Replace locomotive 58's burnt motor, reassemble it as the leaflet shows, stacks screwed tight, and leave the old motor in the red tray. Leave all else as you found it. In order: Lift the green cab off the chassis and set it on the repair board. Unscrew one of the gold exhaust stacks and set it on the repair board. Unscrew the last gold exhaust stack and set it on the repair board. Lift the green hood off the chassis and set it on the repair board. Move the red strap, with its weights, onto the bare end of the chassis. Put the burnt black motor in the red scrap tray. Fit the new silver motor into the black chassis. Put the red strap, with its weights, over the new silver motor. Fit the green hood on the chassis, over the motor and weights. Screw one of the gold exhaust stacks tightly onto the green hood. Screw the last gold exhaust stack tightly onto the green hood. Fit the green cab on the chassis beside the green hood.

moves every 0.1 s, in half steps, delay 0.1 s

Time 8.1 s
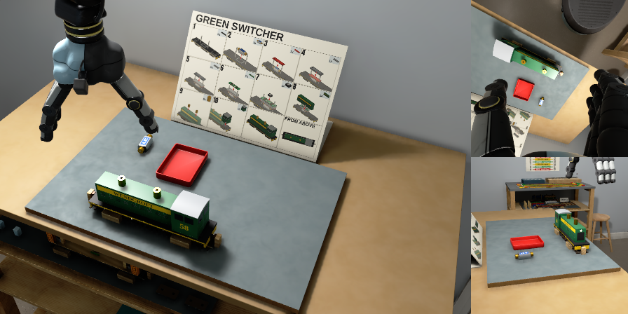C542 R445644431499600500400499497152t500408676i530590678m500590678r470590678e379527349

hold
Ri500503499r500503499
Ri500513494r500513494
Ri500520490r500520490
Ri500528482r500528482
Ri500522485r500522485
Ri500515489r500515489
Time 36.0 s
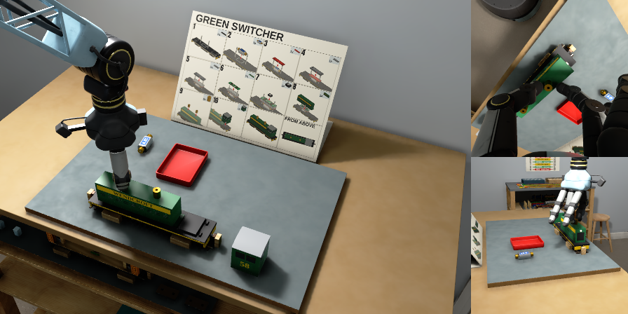C542 R449683438500600500478500598024t500475676i530622659m500523678r470618663e394539369

R500500500500600500500r500507494
R500500500500598500500i500501499r500505496
R500500500500598500500i500501500
R500500500500600500500r500503497
R500500500500600500500
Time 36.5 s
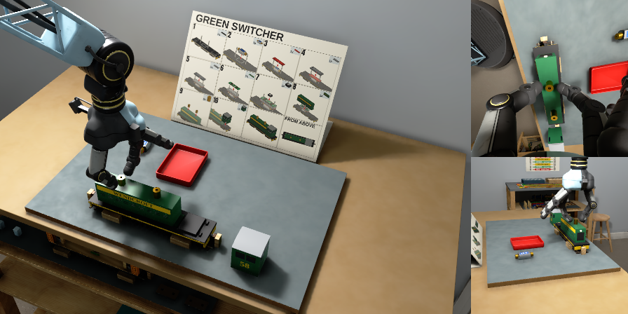C542 R449683438500600500562500579025t500475676i530625656m500523678r470623658e388539375

R500500500500600500500
R501500498500598500500
R500500500500598500500
R500500500500600500500
R500500500500600500500
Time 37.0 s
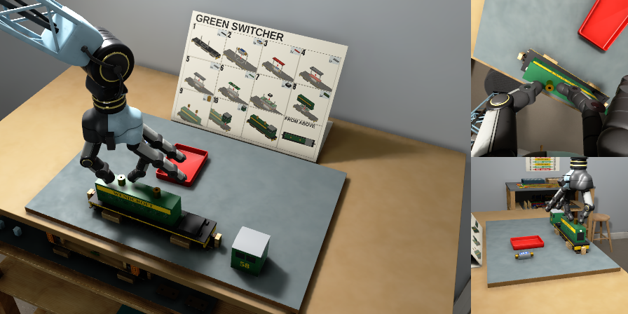C542 R449683438499600500600501493025t500475676i530625657m500523678r470625657e380541382

R500500500498600499500e476508523
R500500500498598499500
R500500500500598500500
R500500500501598498500
R500500500501600498500
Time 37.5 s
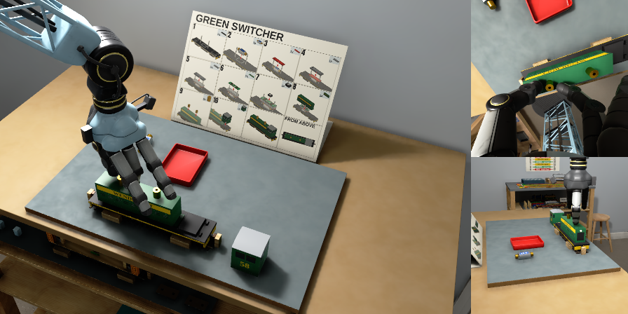C542 R449682438499600500565501424025t500475676i530625657m500523678r470625657e375542387

R500500500498588499500
R500502500500552500500
R500500500500518500500
R501498498
hold
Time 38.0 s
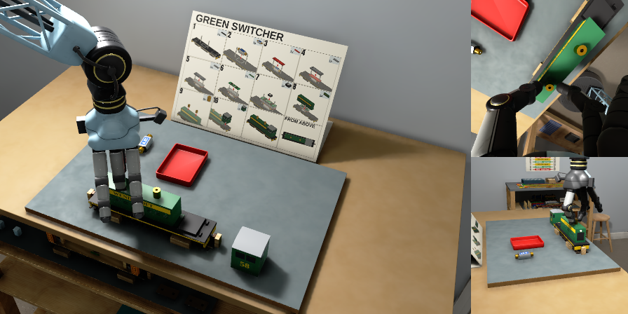C542 R449682439500600500521500402025t500475676i530625657m500523678r470625657e369544393

hold
Rt500504500m500496500
R500500500500498500500t500505500m500495500
hold
Rt500505500m500495500
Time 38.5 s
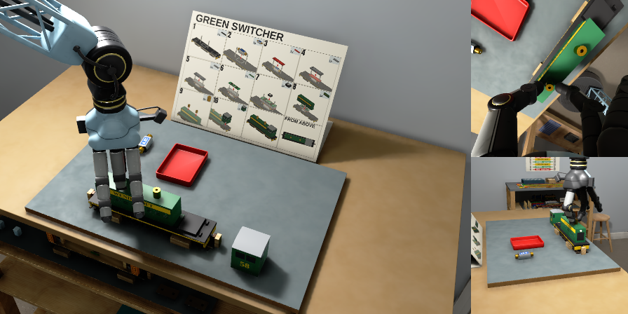C542 R449682439500600500522500402019t500478676i530625657m500520678r470625657e369544393

R500500500t500505500m500495500
Rm500495500
Rt500501500m500498499
R500500500500498500500t500503498i500498502m500493497r500497503
R500500500500470500500t500506497i500494505m500489495r500493506
R500500500500430500500t500507497i500491508m500488495
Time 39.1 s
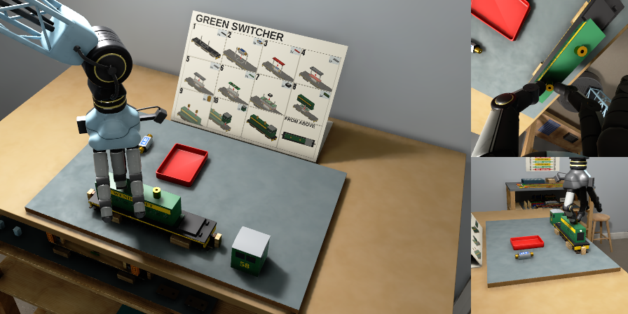C542 R449683439500600500524500403012t500481676i530624658m500517678r470624658e369544393

R500500500500404500500i500491507r500492506
R500498500500398500500i500492506r500492506
R500498500500398500500i500492506r500492506
R500498500500398500500i500492505r500492505
R499498502500398500500i500492505r500492505
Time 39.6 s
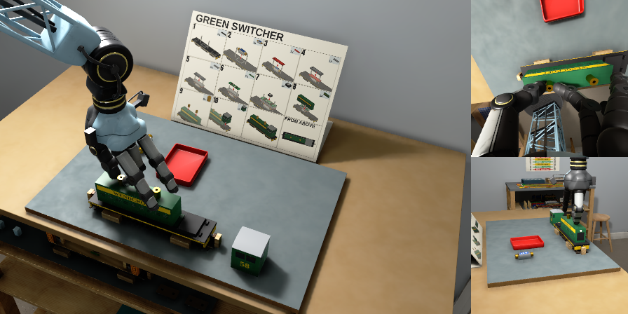C542 R449683438500600500588500452011t500482675i530612668m500516677r470612667e376542386

R499498502500398500500r500492505
R500498500499398502500i500494504r500492505
R500498500499398502500i500494503m500489496r500492504
R500498500500398500500
R500498500500398500500
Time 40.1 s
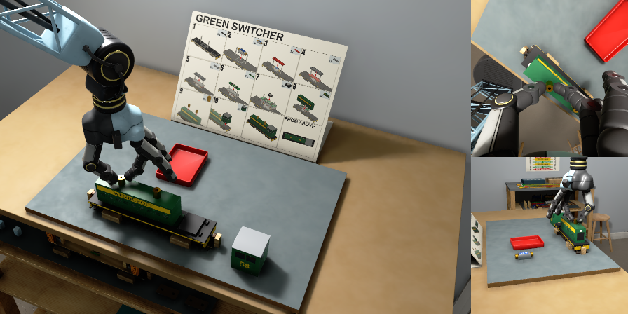C542 R449683438500600499588500548011t500481675i530600674m500516677r470599675e384540378

R499498502500398500500t500507497i500497501r500496502
R499498502500398500500i500496502
R500498500500398500500
R500498500500398500500
R499498502499398502500
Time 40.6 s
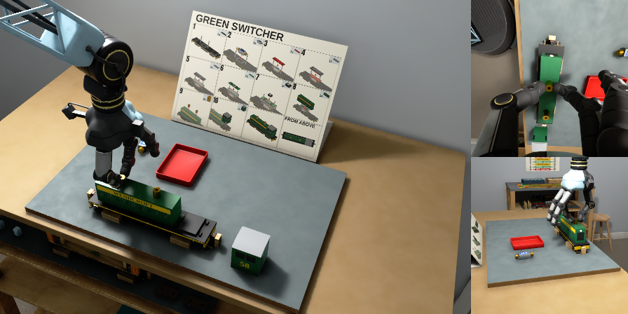C542 R449683438501600500526500597011t500481675i530596676m500516677r470595676e389539373

R499498502500398500500
R499498502500398500500
R499498502500398500500
R499498502500398500500
R499498502500398500500
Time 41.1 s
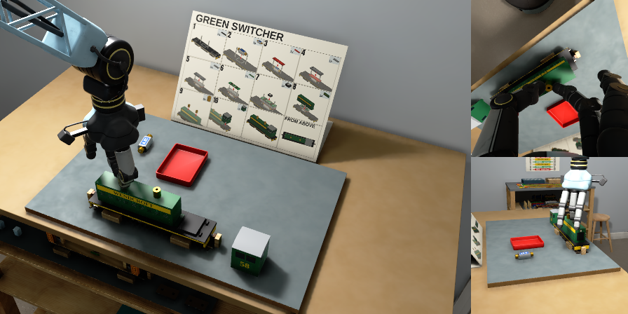C542 R449683438500600500440500580011t500480676i530596676m500515677r470595677e396540367

R500498500500398500500
R499498502500398500500
R499498502500398500500
R499498502500398500500
R499498502500398500500
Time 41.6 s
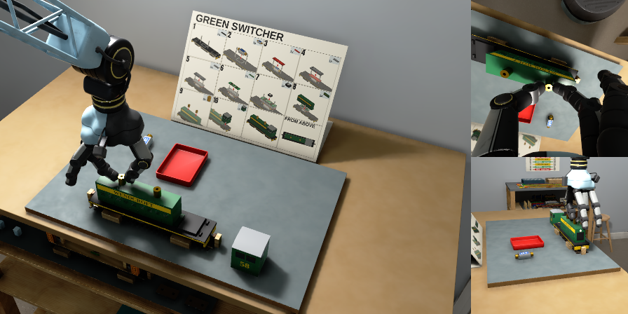C542 R449683438500600500400500502011t500481676i530596676m500515677r470595677e403541361

R499496502501398498500
R498496503501398498500
R499498502500398500500e541514468
R500498500500404500500
R502498501500438500500
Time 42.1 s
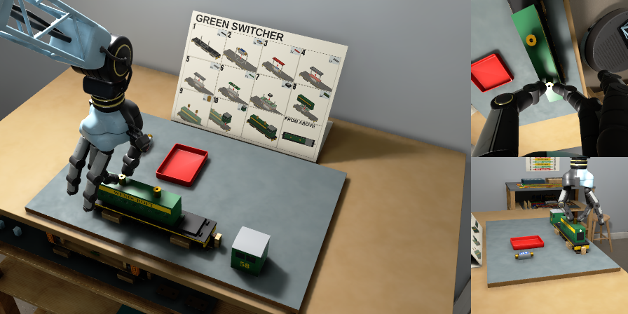C542 R449683438500600500436500423010t500483675i530596676m500515678r470595677e412544354

hold
hold
hold
Rt500504499i500499500m500492497
R500500500500504500500t500501500m500497499e509506491
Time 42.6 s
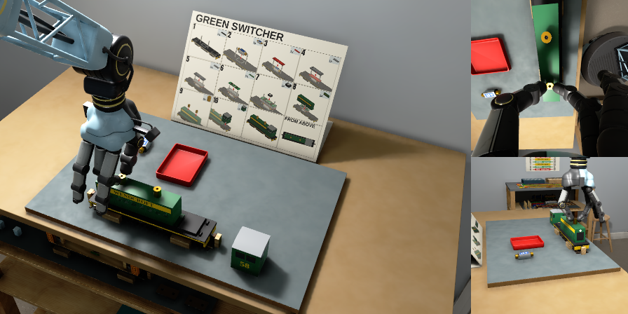C542 R449683438500600500451500413010t500483675i530595676m500516678r470595677e415545352

R500498500500510500500t500499500i500501500m500501500e513506489
R500500500500520500500i500501500e508504493
R499500502500550500500t500498500
R499500502502582501500t500498500m500499499
R500498500501600503500t500496500m500501499
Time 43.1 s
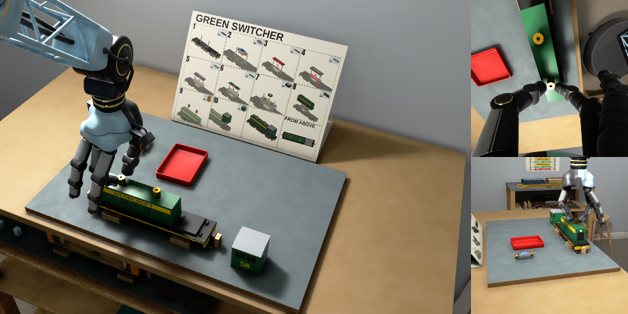C542 R449683438500600500431500427014t500482675i530596676m500520679r470595677e416545351

R499500497499604502500t500496500m500503499
R501502498499604502500i500505497m500504500r500505497
R498502499500604500500t500497500i500515491r500517491
R498500499500602500500t500497501i500517490r500519489
R500498500500602500500t500497501i500518488r500519488
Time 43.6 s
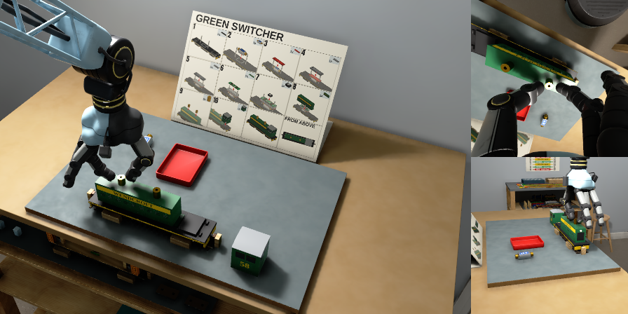C542 R449683438500600500401500510021t500478675i530604672m500522678r470604672e407542358

R500500500499602502500i500515489r500513490
R501500498499600502500i500512491r500511491
R499500497500598500500
R498500499500596500500r500505496
R498500499500598500500i500501499e477498521
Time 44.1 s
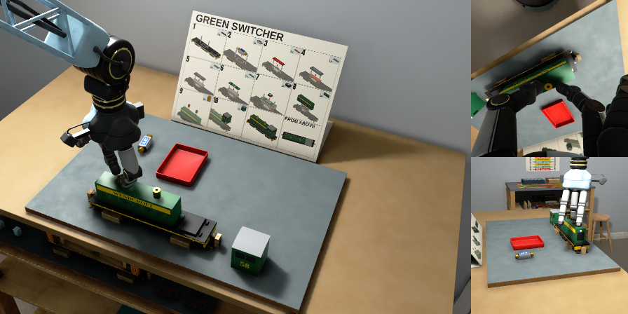C542 R449682438500600500445500584024t500475676i530624658m500522678r470623658e399540365

R500500500500598500500
R500500500500598500500
R500500500500596500500
R500502500499598502500
R501500498500598500500
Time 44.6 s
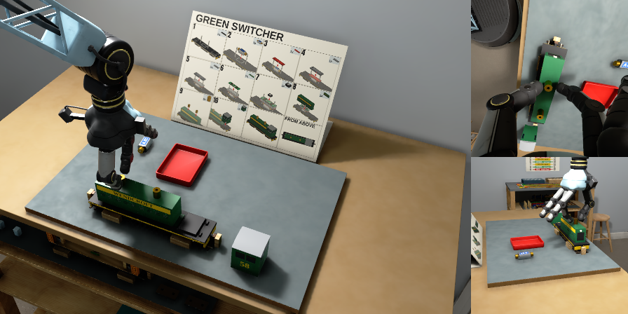C542 R449682439500600500528500596024t500475676i530625657m500522678r470625657e392539370

R500500500500598500500
R500500500500596500500
R500500500500598500500
R500500500500580500500
R498498499500544500500
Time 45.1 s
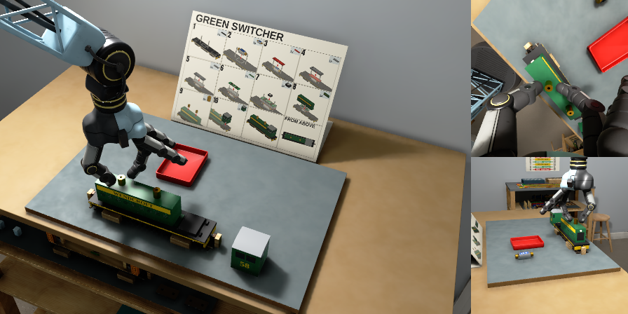C542 R449682439500600500591500541024t500475676i530625657m500522678r470625657e386540377

hold
R500500500
hold
hold
hold
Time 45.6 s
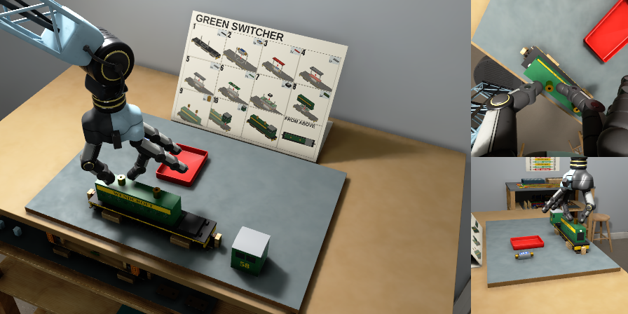C542 R449682439500600500595500530024t500475676i530625657m500522678r470625657e384540378

R499500497t500503500m500497500
R499502497500498500500t500504500m500495500
Rt500504500
R501502498t500504500m500495500
Rt500504500m500495500
Rt500504500m500495500
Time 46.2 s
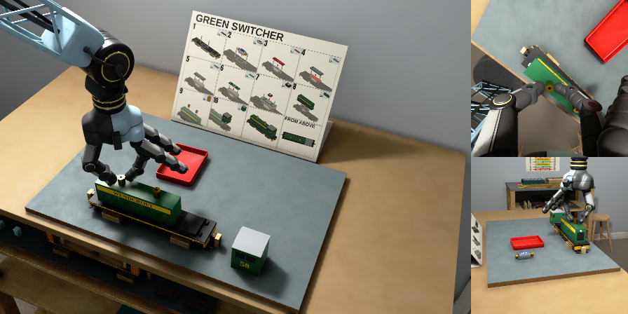C542 R449683438500600500595500531014t500480676i530625657m500517678r470625657e384540378

Rt500504500m500501500
R500500500500492500500t500501499i500499501m500496498
R500500500500460500500t500504498i500496503m500492496r500497503
R500500500500424500500t500506497i500493506m500486495r500492506
R500498500500402500500i500493506m500488496r500492507
R498498499500398500500i500492506r500492506e530498471
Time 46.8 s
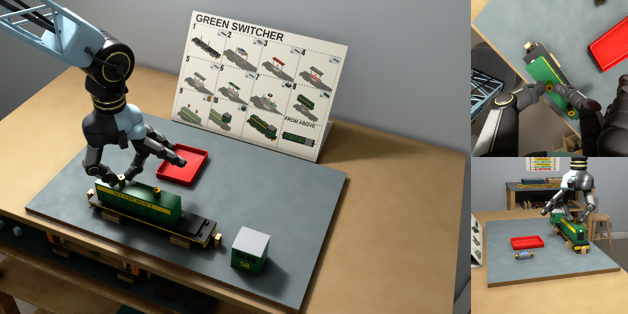C542 R449683438500600500584500555011t500482675i530621660m500516678r470622659e386540376

R498498499500400500500i500492506r500492506
R500498500500400500500i500492506r500492506
R499498502500400500500i500492505r500492505
R499498502500400500500i500492505r500492505
R500498500500400500500i500493504
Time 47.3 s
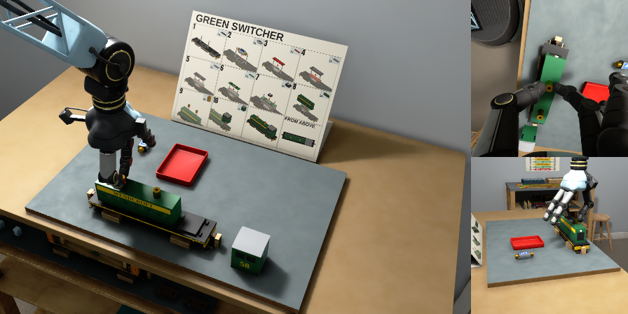C542 R449683438500600500509500600010t500482675i530610668m500515678r470610669e393540370

R500498500500400500500i500492504r500493504
R499498502500400500500
R499498502500400500500i500494503r500495503
R499496502501400498500i500494503r500496502
R499496502501400498500
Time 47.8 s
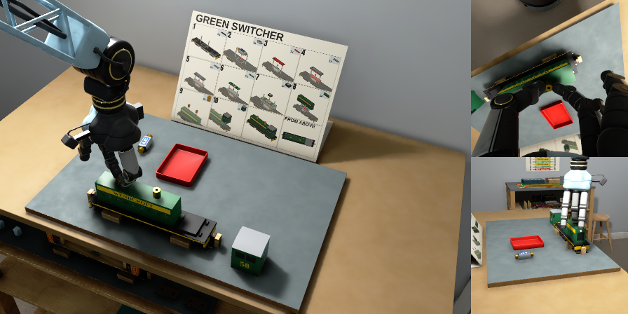C542 R449683438500600500429500570010t500481675i530599674m500514678r470601674e400540364

R499496502500400500500
R499498502500400500500
R501496503500400500500e537510470
R499496502501400498500t500508497r500499500
R501496503501400498500
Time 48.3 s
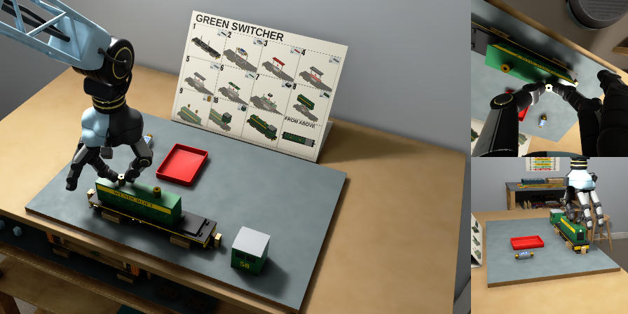C542 R449683438500600500401500489010t500481676i530595676m500514678r470598675e408542357

R499500502500400500500
R502500501500400500500t500507498r500498501
R502498501500410500500
R500496500501444498500e527514476
R499494502
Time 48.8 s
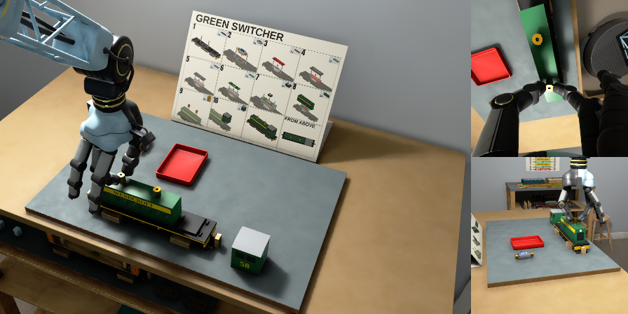C542 R449683438500600500444500417010t500482675i530595676m500515678r470596676e417546350

hold
hold
hold
hold
R499480502e509502484
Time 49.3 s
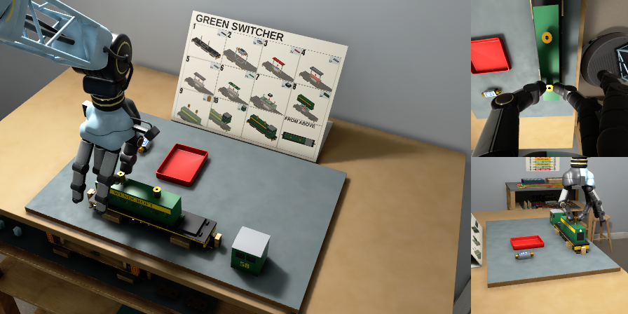C542 R449682438500600500452500412010t500482676i530595676m500515678r470595677e418546348

R500462504t500504498m500492497e510502474
R498458515500510500500t500503498i500501499m500493497r500501499
R495470529499524502500t500503499i500503498m500494498r500503498
R490496543499550502500t500503499i500505497m500495498r500505497
R492518544501576503500t500503499i500507497r500507497
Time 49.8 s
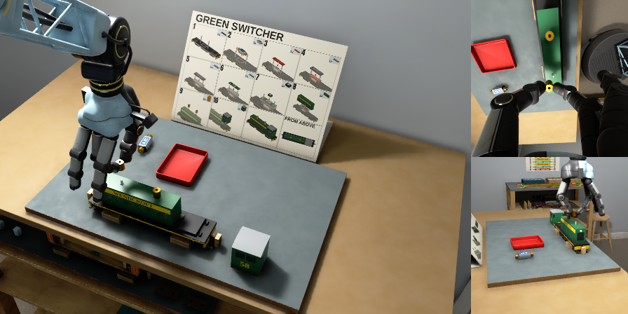C542 R449674442500600500443500418011t500481675i530596675m500515678r470596675e418546349

R490532543502590501500t500503499i500507497m500496499r500507497
R492534544500592500500i500506497r500506497
R491536541500590500500i500505497r500505497
R492538539500590500500r500504497
R492536539500590500500t500502499i500504498m500496498r500504498
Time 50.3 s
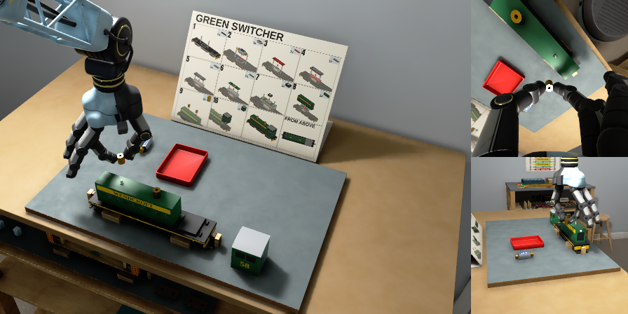C542 R447682452500600500403499474011t500481676i530605671m500516678r470605671e415548361

R490536538500592500500e485516556
R492540539500594500500i500502499r500502499
R494546536500590500500i500501499r500501499
R492556535500572500500
R492560530501550498500m500497499
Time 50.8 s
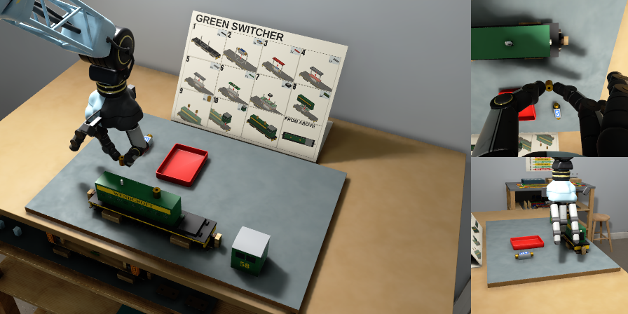C542 R445692462500600499415500552011t500481675i530609669m500516678r470609669e411553377

R496556519501524498500
R498544508503508499500
R499530502
R500518500
hold
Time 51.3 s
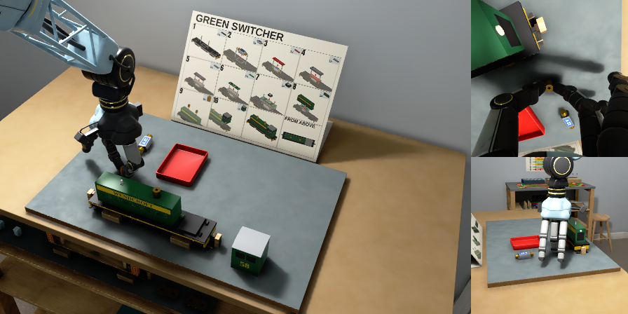C542 R444704466500600500429500571012t500481675i530610668m500516678r470610668e411559385

R498502499
hold
hold
hold
Rt500501500m500498500
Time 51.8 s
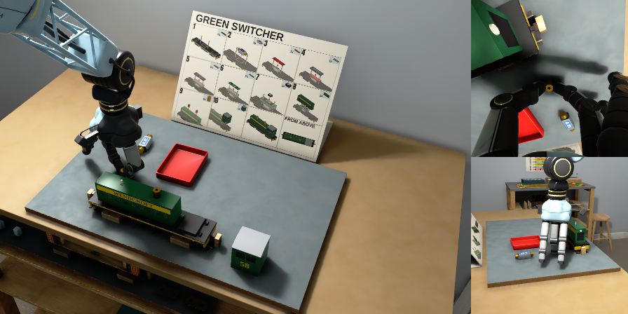C542 R444705467500600500429500570012t500481675i530610668m500516678r470610668e411560386

R500498500t500499500m500501500
hold
R500496500t500499500
R501490498t500499500m500501500
R501478498t500498500m500502500
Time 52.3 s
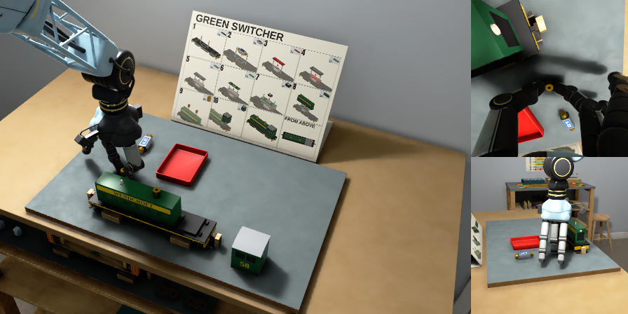C542 R444705467500600500429500570014t500480676i530610668m500517678r470610668e411560386

R500466500t500495500i500502499m500506500r500502499
R500456500t500491500i500508494m500510500r500508494
R500454500t500490500i500511492m500511500r500511492
R500458500i500511492r500511492
R499474502i500508494m500504500r500508494
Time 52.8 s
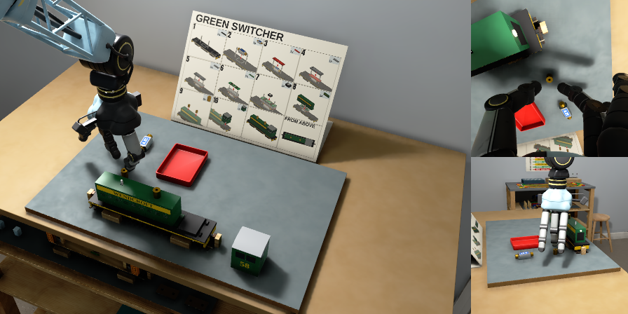C542 R444696466500600501429500570032t500471676i530618663m500527678r470618662e409555382

Ri500504496r500504496
Ri500502498r500502498
hold
Ri500505496r500505496
hold
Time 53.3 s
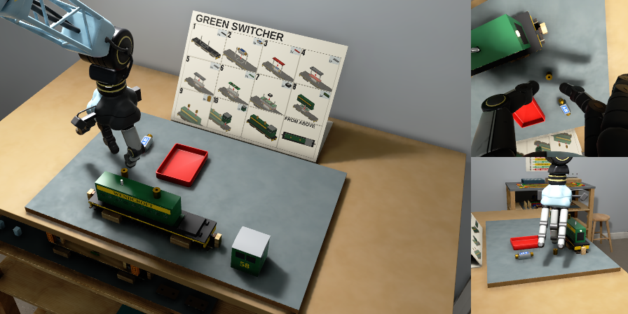C542 R444693467500600501429500570038t500468676i530622660m500529678r470622660e408554381

Ri500503497r500503497e487498511
Re476496519
R498500499498500499500e469494522
Re472496521
Re477496517
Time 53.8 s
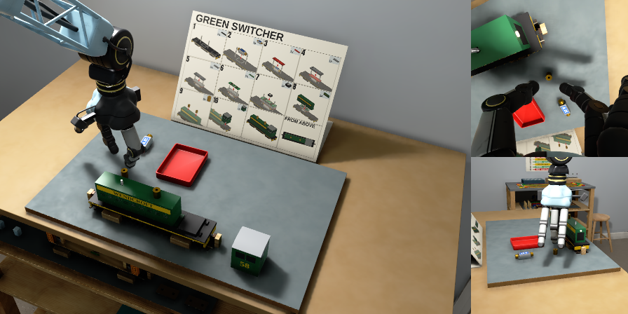C542 R444693466500600500429500570038t500468676i530625657m500529678r470625657e404553384

hold
hold
hold
R507480492
R511462484500504500500
R518456476500522500500
